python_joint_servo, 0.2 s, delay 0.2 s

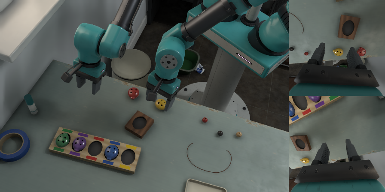R joints -15 60 61 -23 53 3, 828 -88 131, 21 8 -98, 38 -93 1, 48. L joints -17 44 103 -46 39 66, 680 112 125, 21 8 -97, 22 -98 -4, 64. Camera 1141 501 963, -42 -42 -81, -75 66 4
right.servo_j([-0.260, 1.051, 1.065, -0.396, 0.923, 0.060])
right.gripper.move(0.048)
left.servo_j([-0.299, 0.760, 1.789, -0.811, 0.677, 1.145])
left.gripper.move(0.064)

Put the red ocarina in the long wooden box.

right.servo_j([-0.171, 0.974, 1.149, -0.386, 1.010, -0.028])
left.servo_j([-0.408, 0.837, 1.849, -1.096, 0.649, 1.649])
